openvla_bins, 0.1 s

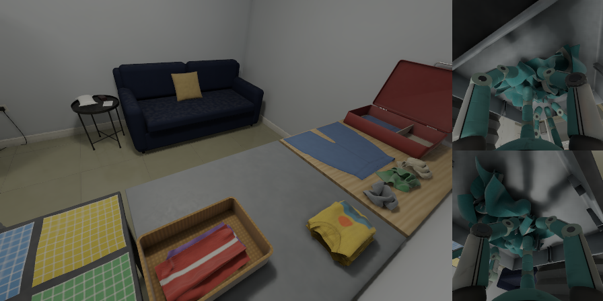R -1114 435 325, 13 70 70, -73 -42 54, 31, tips 0 -23 147, 20 12 147, -20 12 147. L -990 405 379, -25 83 50, 53 55 -64, 35, tips 0 26 147, 22 -13 146, -22 -13 146. Base. Camera 1492, 8 -79 -61

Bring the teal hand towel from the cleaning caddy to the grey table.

128 130 129 128 128 128 55 128 128 128 128 128 128 128 128 128 128 130 129 128 128 128 64 128 128 128 128 128 128 128 128 128 128 128 128
